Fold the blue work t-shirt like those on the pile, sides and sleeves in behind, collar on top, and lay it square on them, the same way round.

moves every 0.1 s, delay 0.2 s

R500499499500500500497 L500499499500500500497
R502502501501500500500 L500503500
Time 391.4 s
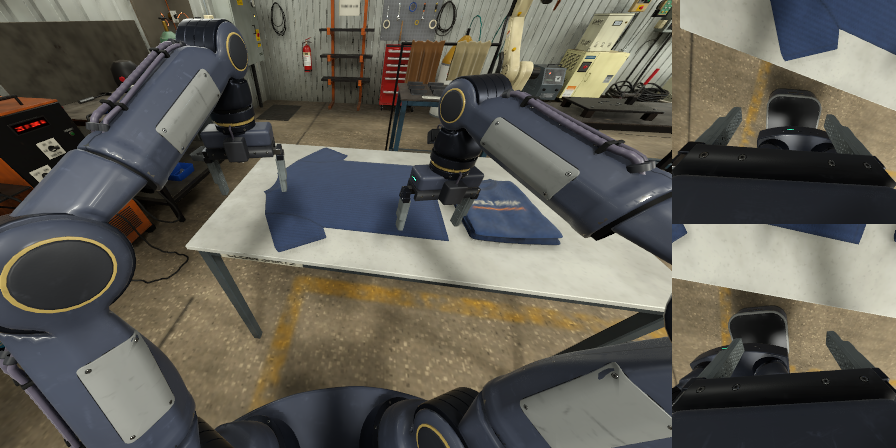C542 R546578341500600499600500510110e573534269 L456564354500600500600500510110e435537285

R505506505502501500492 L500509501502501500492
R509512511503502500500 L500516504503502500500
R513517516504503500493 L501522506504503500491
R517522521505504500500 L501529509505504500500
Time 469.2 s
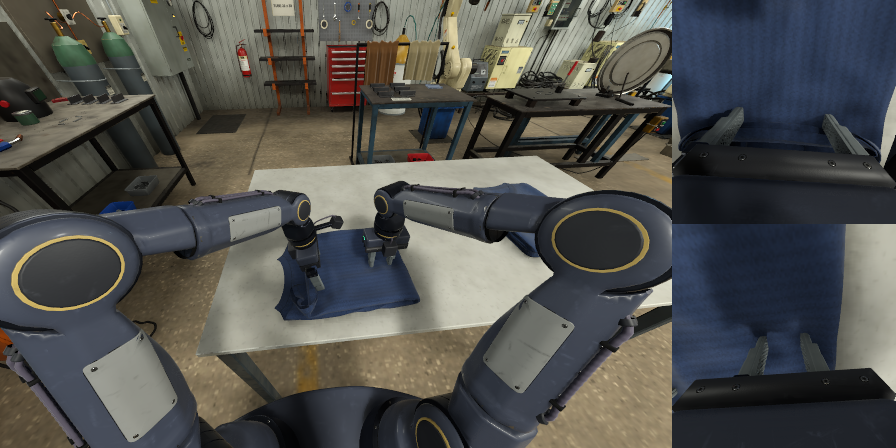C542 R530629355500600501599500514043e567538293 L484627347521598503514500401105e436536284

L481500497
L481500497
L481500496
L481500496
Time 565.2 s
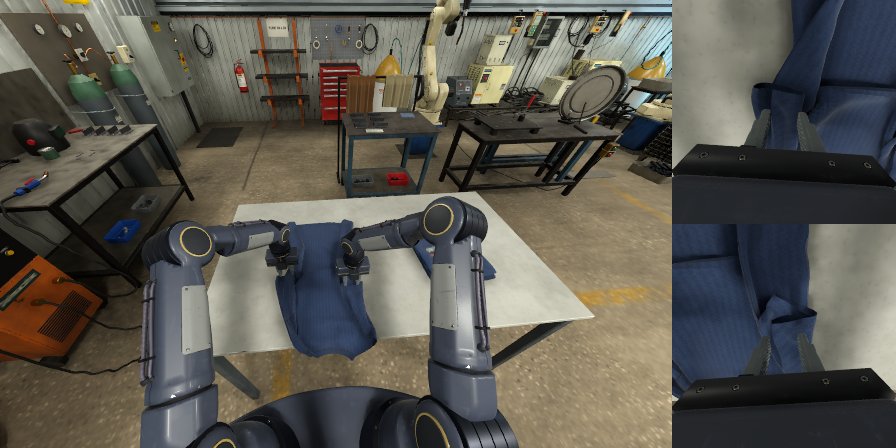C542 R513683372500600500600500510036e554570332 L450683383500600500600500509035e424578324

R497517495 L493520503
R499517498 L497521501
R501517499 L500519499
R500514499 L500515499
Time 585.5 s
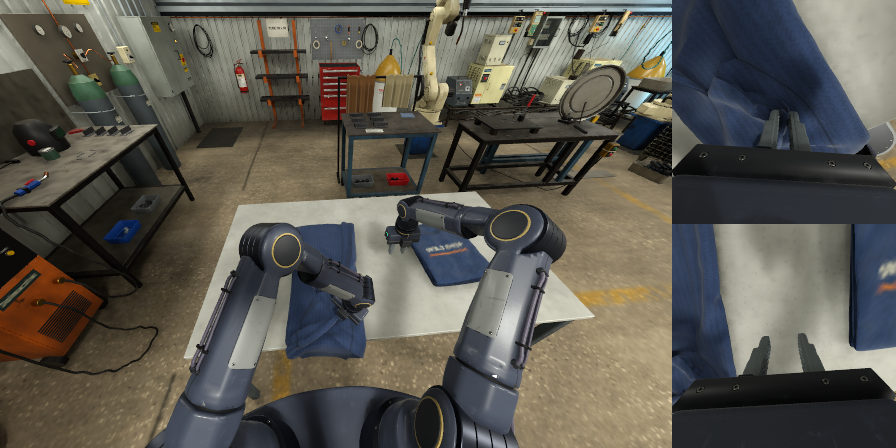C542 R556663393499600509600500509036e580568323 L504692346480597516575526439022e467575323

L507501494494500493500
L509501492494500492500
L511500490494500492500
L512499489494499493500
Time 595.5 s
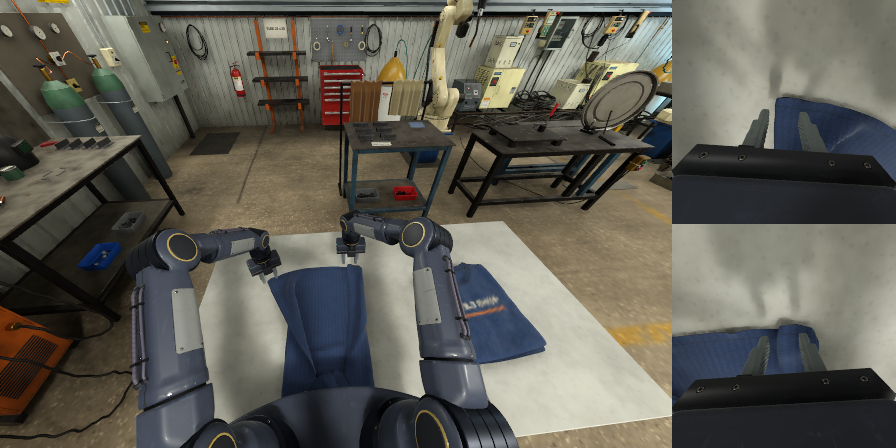C542 R513689401500600500600500504039e550592342 L432691382500600500587500549038e416582323

R500513499 L500509499
R501508499 L500507499
R501504499 L500504499
R500501499500500500492 L500501499500500501494
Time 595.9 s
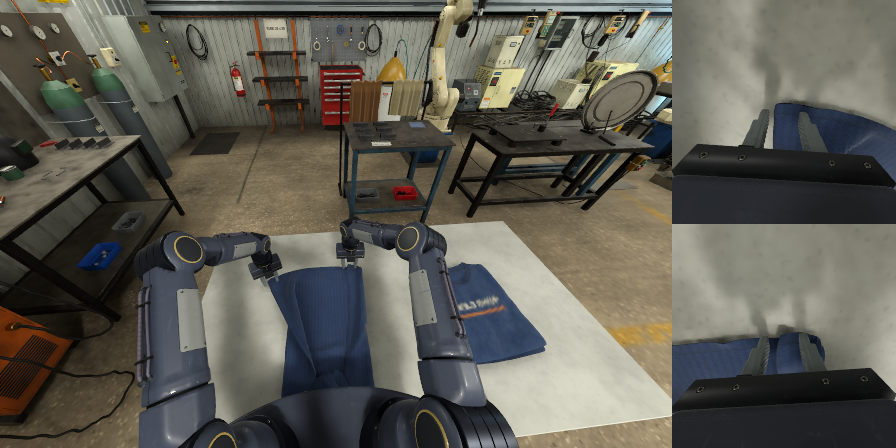C542 R513696401500600500600500504039e549596343 L432697382500600500587500549038e416586325

R499500499
R497500499500500500490 L501500499500500500489
R497500499
R497500498500500501492 L500500499500500500494
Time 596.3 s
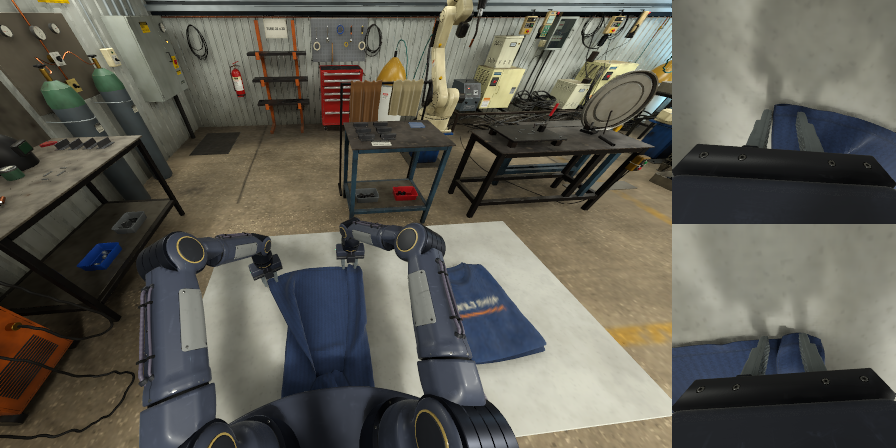C542 R513697401501600500600499504032e548597343 L432697382500600500587500549027e416587325

R497500498
R497500498500500500495 L500500498500500500495
R497500499
R497500499500500500495 L500500499500500500495
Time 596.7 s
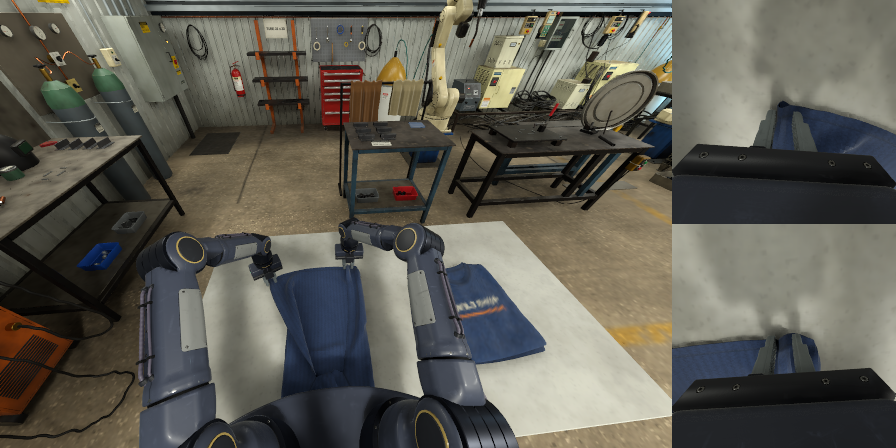C542 R512697401500600500600500504016e548598343 L432697382500600500587500549016e416587325

R497500498
R497500498500500500494 L500500499500500500494
R496500499501500500494 L500500499500500500494
R496500499
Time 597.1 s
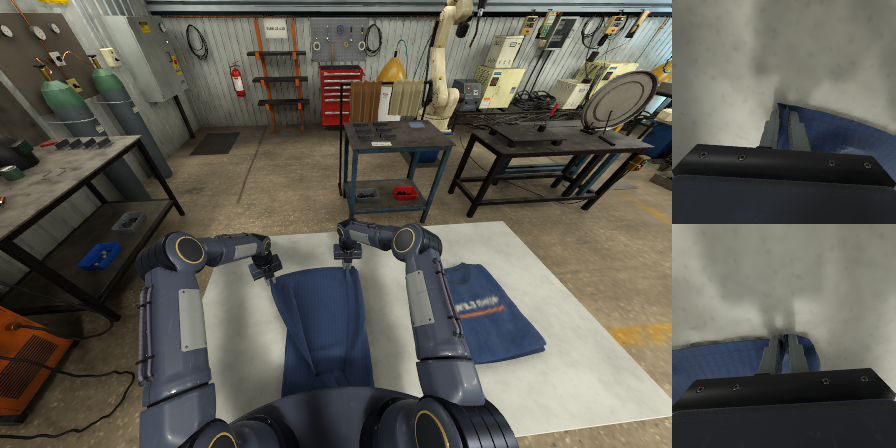C542 R510697400500600500600500504004e546598344 L432697382500600500587500549003e416587325

hold
hold
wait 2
R501497499 L501497500500501500500
R502495499 L501494502500503500500
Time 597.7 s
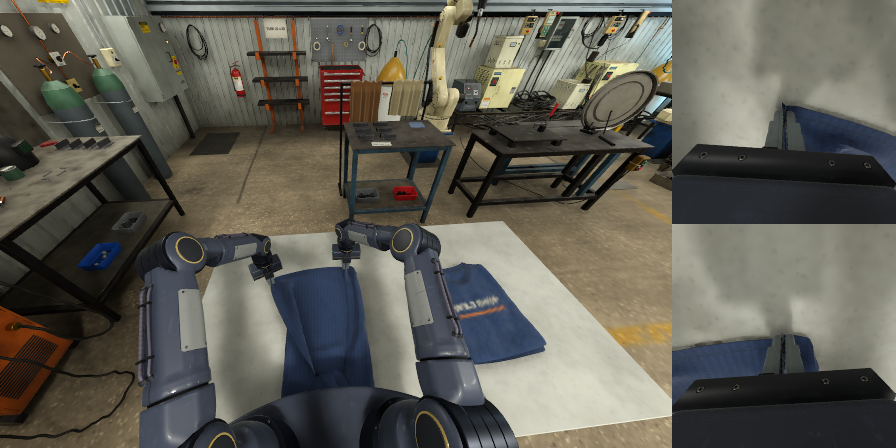C542 R509697400500600500600500504004e546598344 L432697382500600500587500549003e416587325

R502492500 L504490505500504500500
R502490501 L506487507501504500500
R501489502 L508484508501505501500
R500488502 L510483510500507501500e504501502
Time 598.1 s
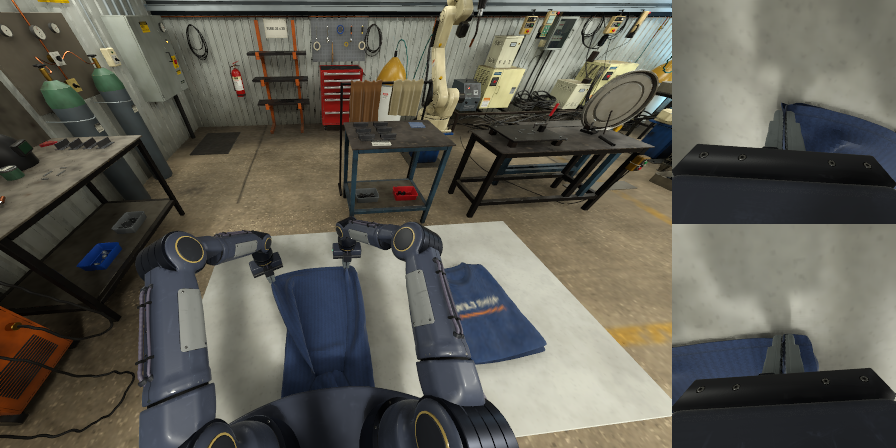C542 R510695400500600500600500504004e546596343 L433695384500600500589500546003e417586325

R499488502 L512483511500508500500
R498489502 L511485510500508500500
R497490503 L513485510500508500500
R497492503 L514486509500508500500
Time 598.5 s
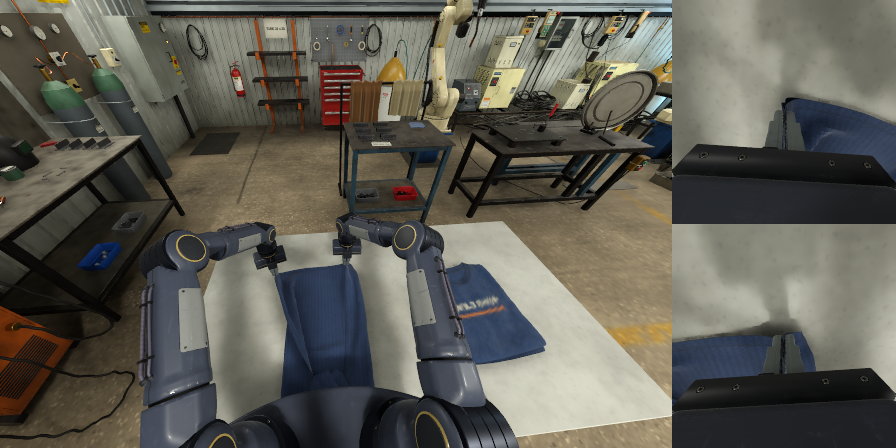C542 R509690402500600500600500504004e546594343 L438687389500600500594500535003e419585325

R497495502 L515486509500508500500
R496498501 L516487509500507500500
R495500501 L517489509500507500500
R495501500 L518490508500507500500
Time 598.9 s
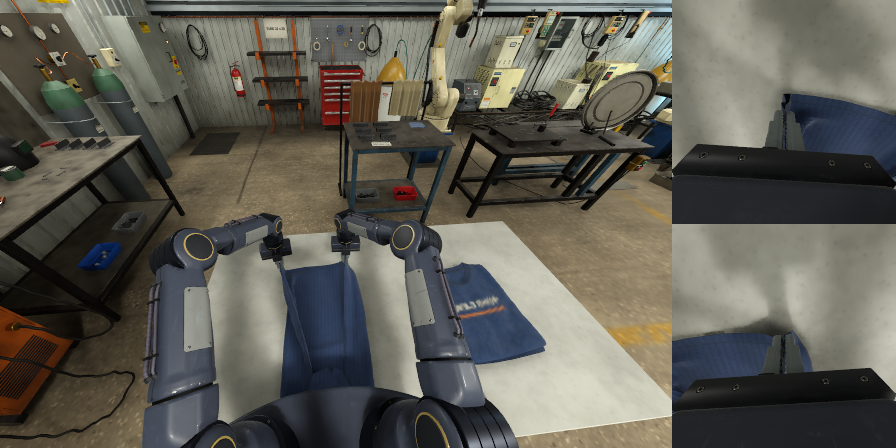C542 R508688403500600500600500504004e545594343 L443682392500600500597500525003e422586326

R495501500 L516491507501506500500
R495502500 L515493506501505500500
R496502500 L511495503500503500500
R497501499 L508496502500502500500
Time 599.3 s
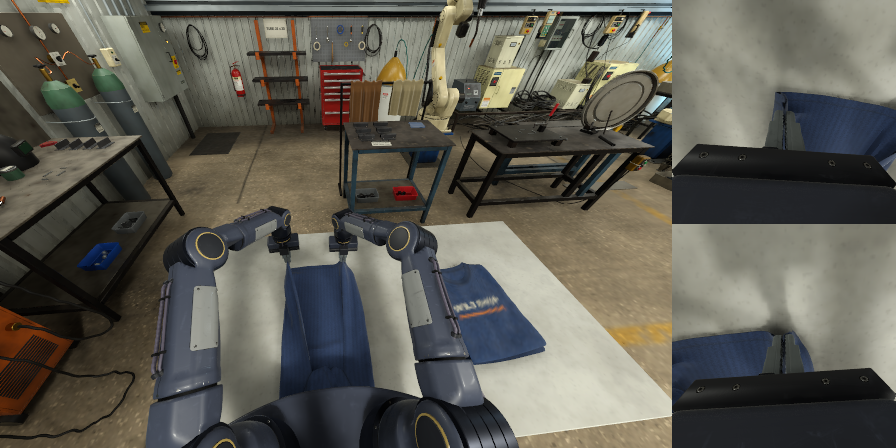C542 R505689404500600500600500504004e542596343 L451678397500600500599500515003e428587329

hold
R499500499 L501499499500501500500
hold
hold
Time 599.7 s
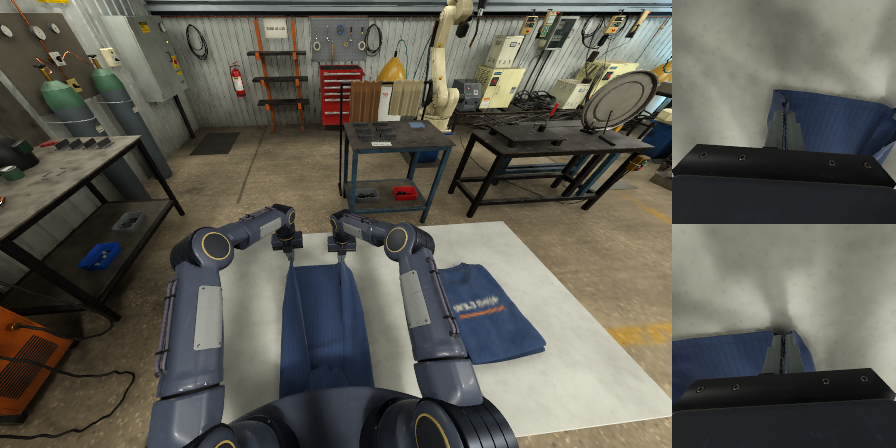C542 R504690404500600500600500504004e542597343 L453678397500600500599500513003e429587329

hold
R501499498 L502501500
R502500498 L505502501500501500500
R503501499e504507502 L509505501500502500500
R504503499e505508502 L511507502500502500500
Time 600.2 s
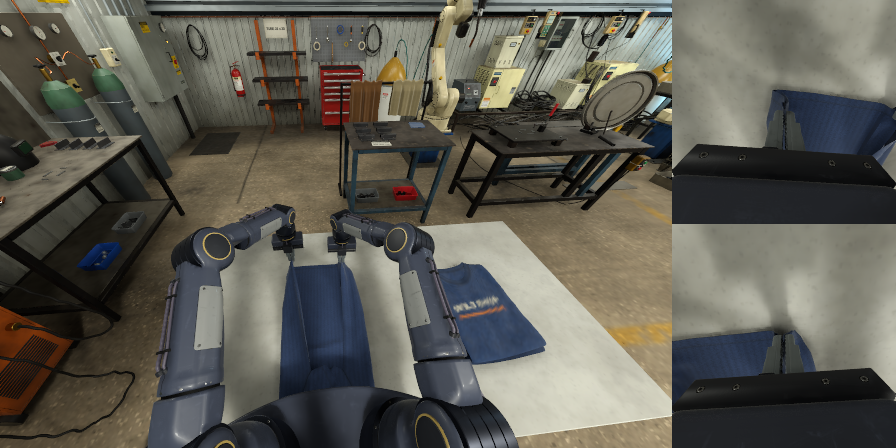C542 R505690404500600500600500504004e542597343 L454678398500600500599500513003e430588329

R505504499e501506502 L513509503501503500500
R505504499 L514510502501503500500
R504504499 L514512502500503500500
R505504498 L513513501
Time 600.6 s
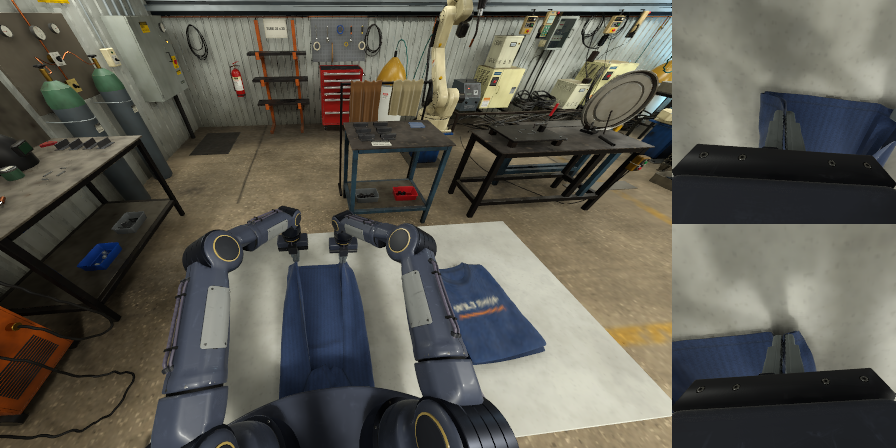C542 R506692404500600500600500504004e544598343 L459682399500600500600500508003e434592331

R505505499 L513515501500501500500
R505505499 L511515500501501500500
R504505498 L509514500
R504504498 L507512499
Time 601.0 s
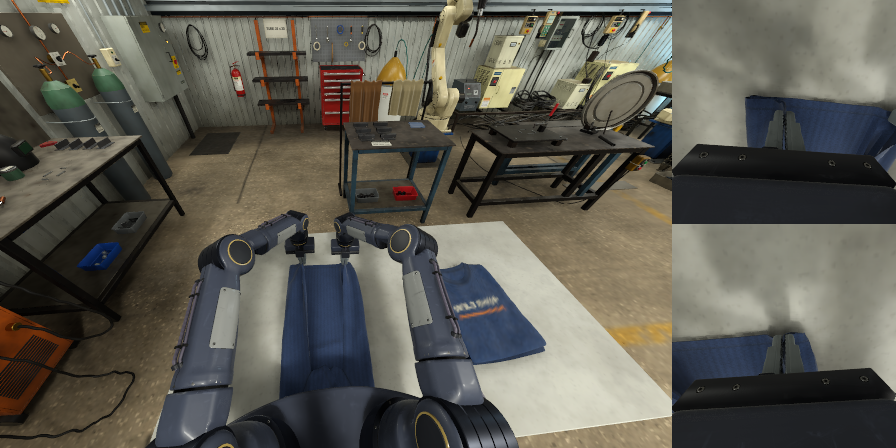C542 R508694404500600500600500504004e545599344 L465689400500600500600500506003e438597333

R503503499 L505509498
R502502499 L502506499
L501503499
hold
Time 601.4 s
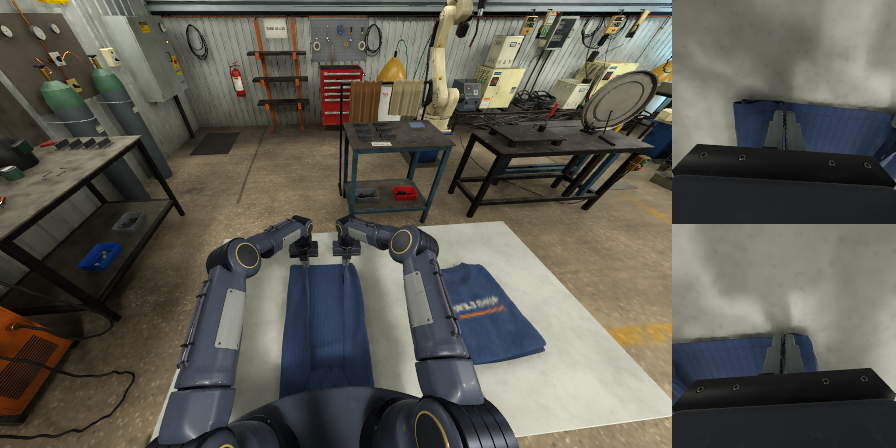C542 R509696404500600500600500504004e545600344 L467693400500600500600500506003e440600334

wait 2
R499499499500500500510
R499499499500500500518
R498499499
R497499498
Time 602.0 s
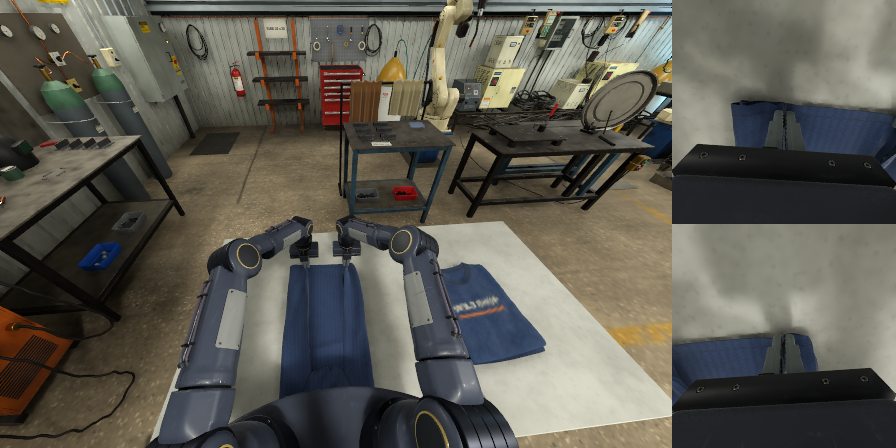C542 R509696404500600500600500504004e545600344 L467694400500600500600500506003e440601334

R494500497
R491500497
R489500497
R490499496
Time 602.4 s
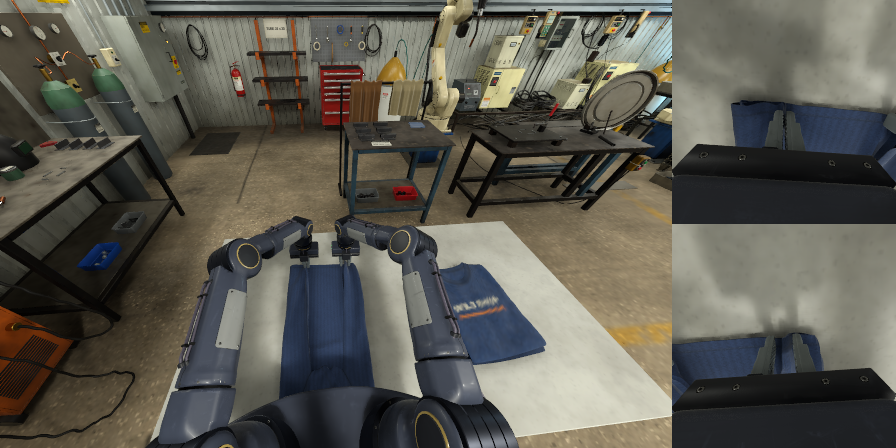C542 R508696403500600500600500504022e544600344 L467694400500600500600500506003e440601334

R492496496
R494492498
R498486498
R501483499
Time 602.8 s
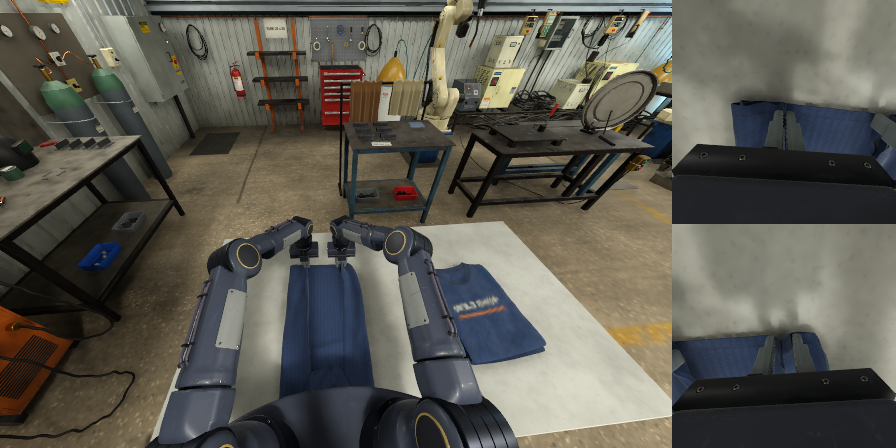C542 R504696402500600500600500504022e542600344 L467694400500600500600500506003e440601334

R504486499500498500500 L502499499
R505491500500495500503 L504498499
R508494500500491500500 L508498499
R510492501500489500505 L510499500
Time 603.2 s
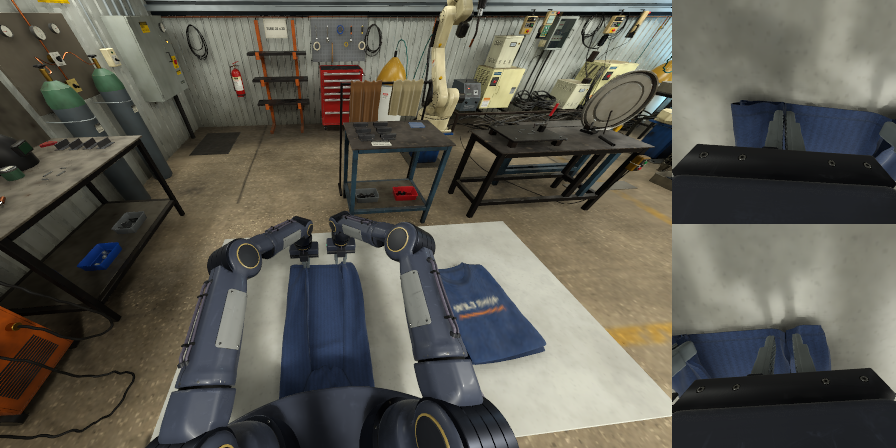C542 R504690402500600500600500505022e542596343 L467694400500600500600500506003e441601334

R513491501500487500500 L511501500
R514491501500485500500 L510502500
R515491501500484500500 L508503499
R515493501500483500504 L505503499500500500511
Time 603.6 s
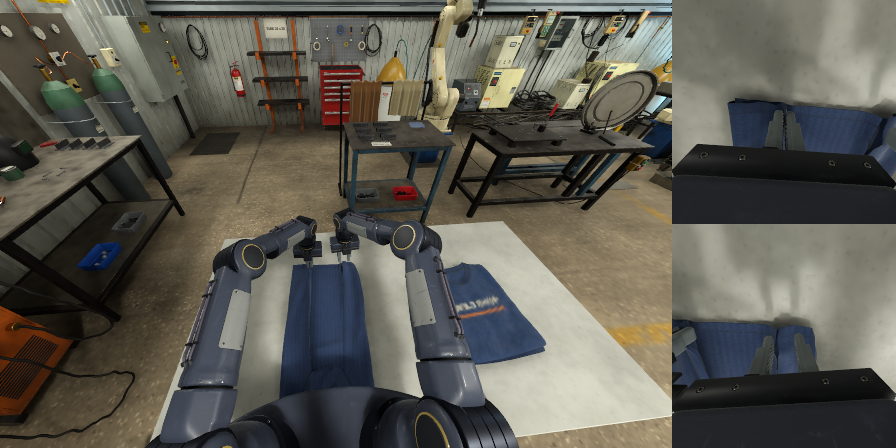C542 R509687403500600500597500523027e547594342 L472694400500600500600500506003e444602334

R512496500500484500500 L502502499
R511497500500484500500 L500502499500500500519
R510498500500484500500e509505501 L500501499
R509499500500484500503e508506501 L501501499
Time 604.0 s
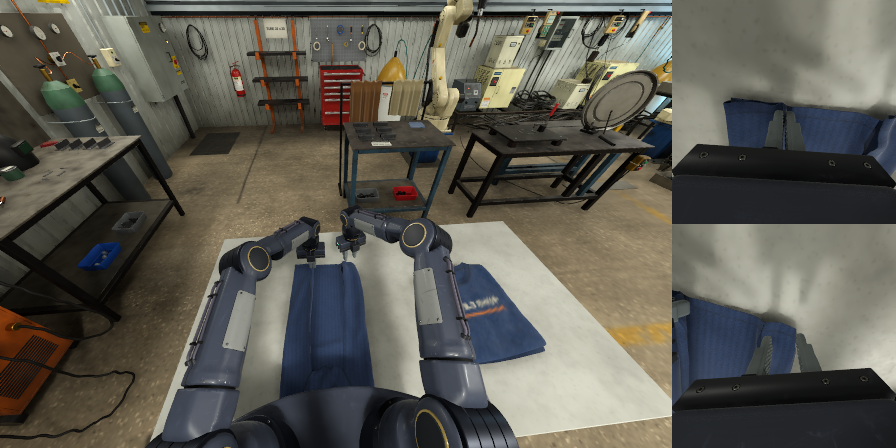C542 R514685404500600500590500544031e551593342 L473695400500600500600500506003e445604334

R508500499500484500500e506505501 L505500499
R508499499500484499500e505504500 L509499499
R508499499500484499500 L512499500
R507499499500484500503 L512499500
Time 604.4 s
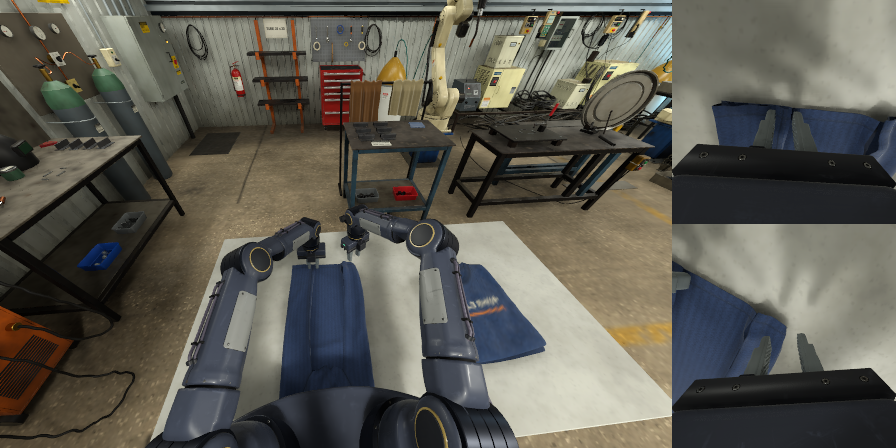C542 R518684404500600500577500564034e555593342 L474696400500600500600500506022e446604334

R506499500500484500500 L510497499
R505500500500484500500 L507493499
R504500499500484500500 L502486499
R503500498500484500503 L498481499
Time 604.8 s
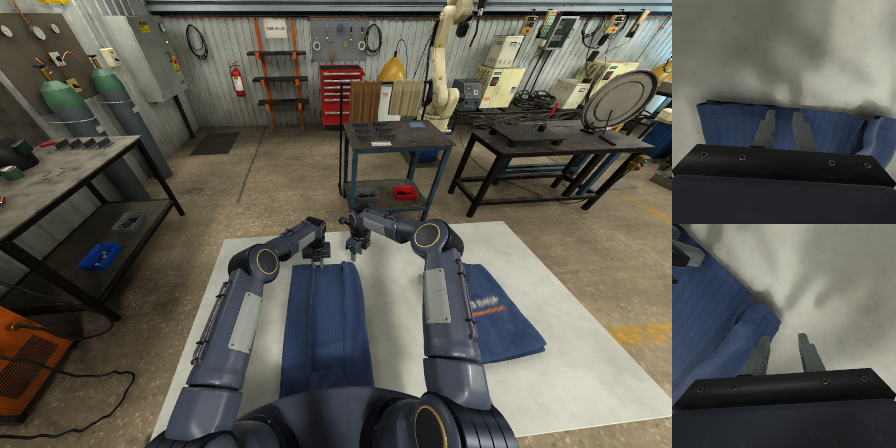C542 R521684404500600500559500580037e557594342 L479695401500600500600500506022e450606334

R501499498500484500500 L495485498500498500500
R500500499500485500500 L494491498500495500503
R499500499501484500500 L491494498500491500500
R498500498501484500503 L490493498500488500505
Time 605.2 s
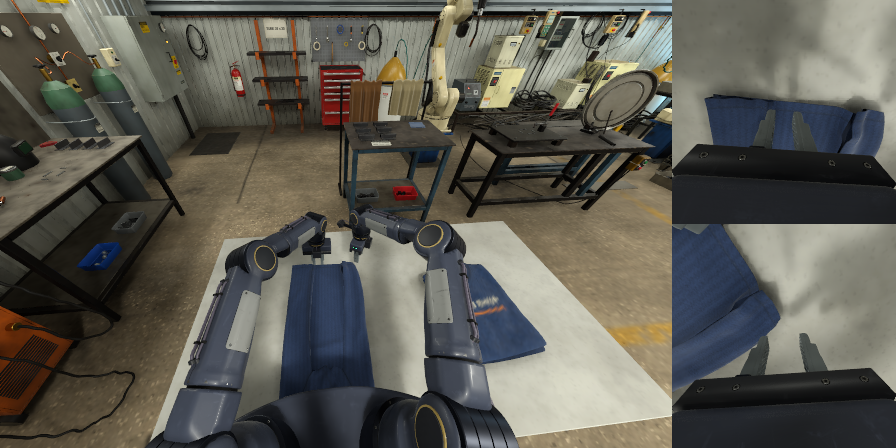C542 R522684404500600500539500592040e559595342 L479689401500600500600500507022e449601334

R497500498500484500500 L488492497500485500500
R496500498500484500500 L487491497500483500500
R495500498500486500500 L486492498500483500500
R495500498500488500500 L487494498500483500503e491497499
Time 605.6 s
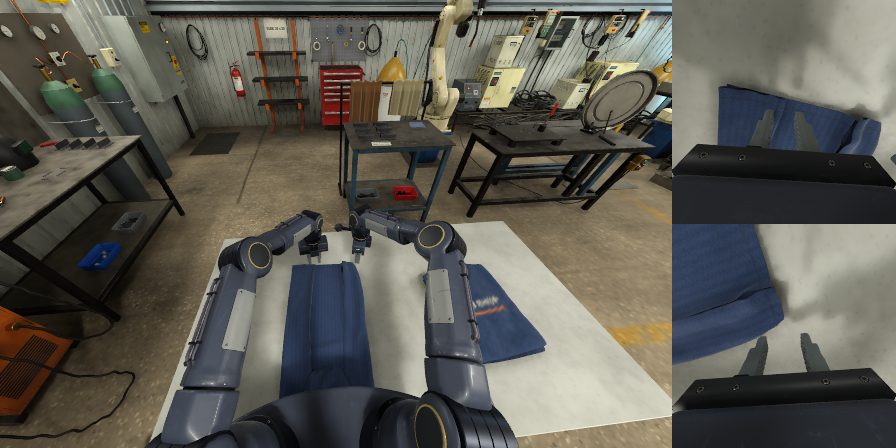C542 R522685404500600500515500599043e559595342 L475687400500600500597500524027e447598333

R494500498500491500500 L488496498500483500500e490499499
R494500498501494500500 L490498498500483500500e493500499
R494499498501497500500 L490499498500483500500e496499499
R494499498500499500500 L491499498500483500504
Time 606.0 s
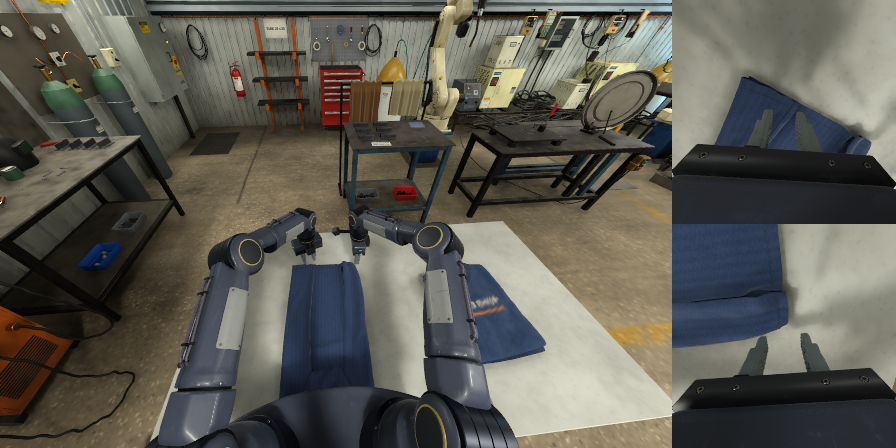C542 R520686404500600500497500600043e558596342 L470685400500600500588500548030e443595333

R494499499 L492499498500483500500
R495500499 L492499498500483500500
R496499498 L492499498500483500500
R497499498 L492499498501483500504
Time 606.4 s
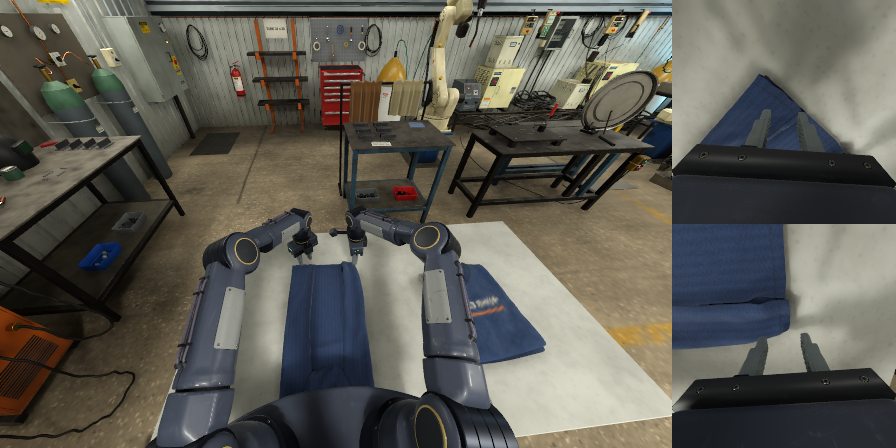C542 R517686404500600500494500600043e557597342 L466685400500600500573500569034e441594332

L492499499501483500500
R499499499 L492499499500483500500
R499499499 L493500499500483500500
L493500498500483500503
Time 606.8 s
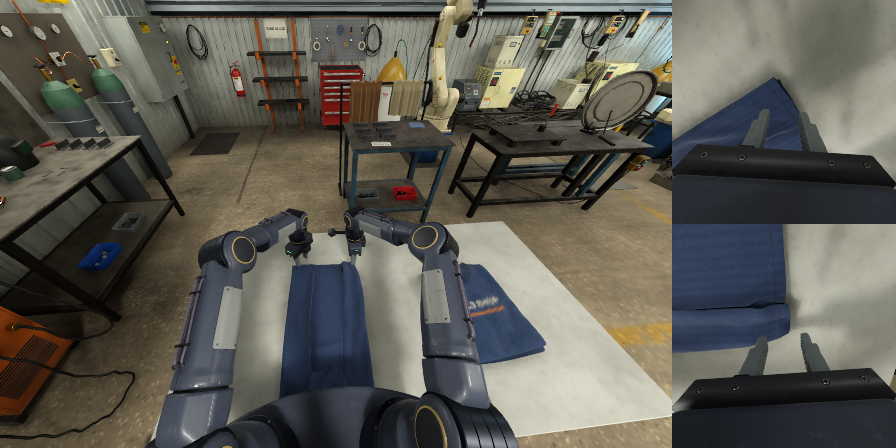C542 R516686403500600500494500600043e556597343 L462685400500600500550500587038e440592332

L493500498500483500500
L494500499500483500500
L494500499500483500500
L495501499500484500503
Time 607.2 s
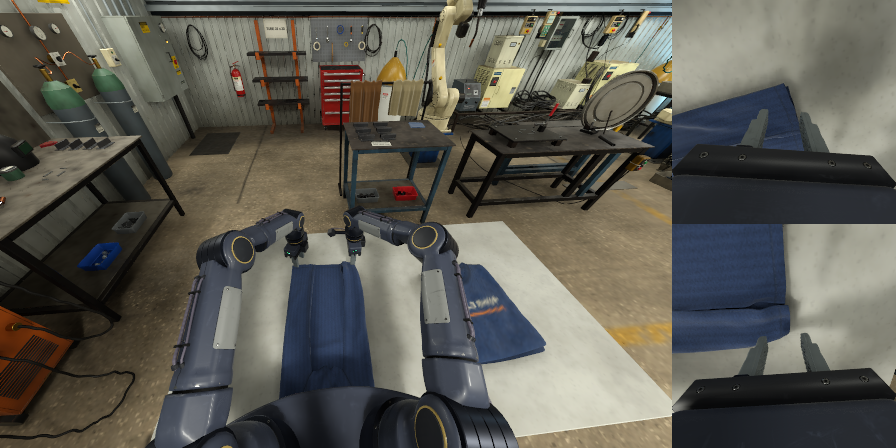C542 R516686403500600500494500600043e556597343 L459685400500600500526500596041e439591332

L495501499500485500500
L496500500500486500500
L497500499501490500500
L498500499501493500500
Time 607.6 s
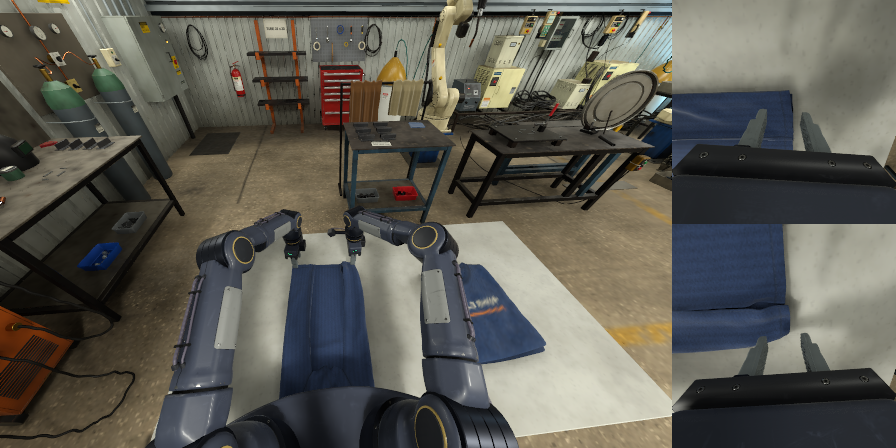C542 R516686403500600500494500600043e556597343 L457686400500600500503500600044e439592332

hold
hold
hold
R497504497498500500497 L502504498498501500496
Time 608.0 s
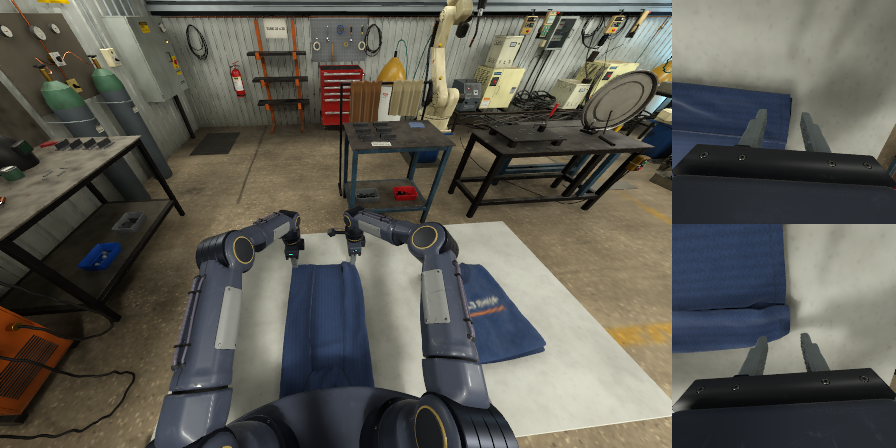C542 R516686403500600500494500600043e556597343 L456686400500600500494500600044e439591332

R495509495496501499500 L503509497496501500500
R495514495495501499500 L502515497494501499500
R498516496494500500500 L500516497494500499500
R500517498496500500500 L500517497496500500500
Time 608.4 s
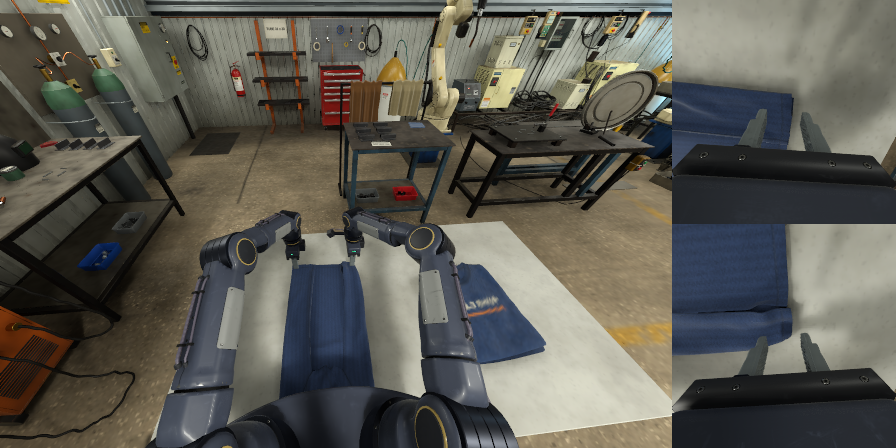C542 R515688403500600497495503600043e554599343 L457688400500600497495503600044e440594333

R500514499e496517502 L500514498
R500511499 L499511498
R500509498 L499508499
R500505499 L500505499
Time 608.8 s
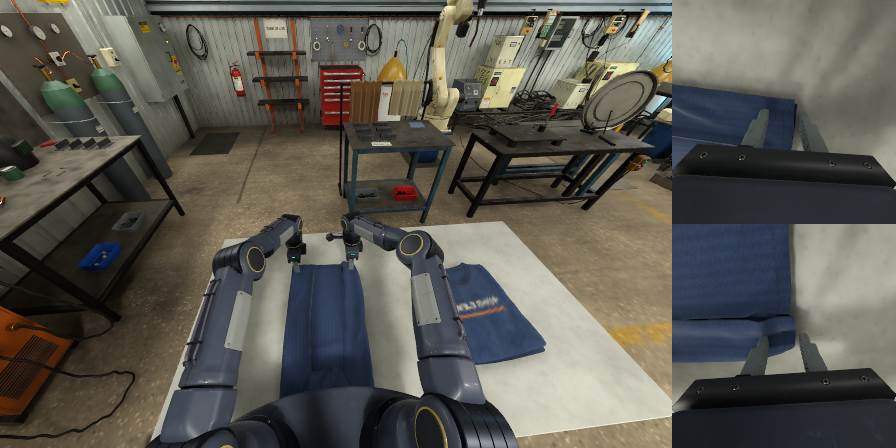C542 R514695402500600491495509599040e551606344 L457695399500600491495509599040e442603334

R500502499 L500503499
R500501499
R500500499500500500495 L500500498500500500495
R500500498
